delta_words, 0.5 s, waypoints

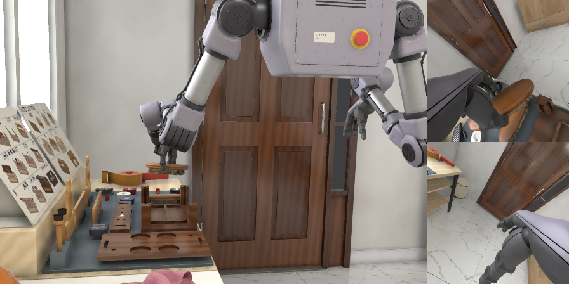R 507 145 1535, 0 100 0, -16 0 99, 96, tips 15 -12 123, 26 105 124, 5 106 125, -16 106 122, -40 102 103. L -164 279 1586, -1 100 0, -34 0 -94, 40, tips 15 -17 124, 23 -72 125, 5 -72 125, -12 -42 56, -28 -39 51. Base. Camera 438, 0 12 99, 100 -2 0

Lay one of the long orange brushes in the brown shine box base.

R right 0 tipaway 0t500500500 L right 28 down 18 near 96 cw 34 tipright 1 close 15t502477495i499511497m500512497r500501500l500500500
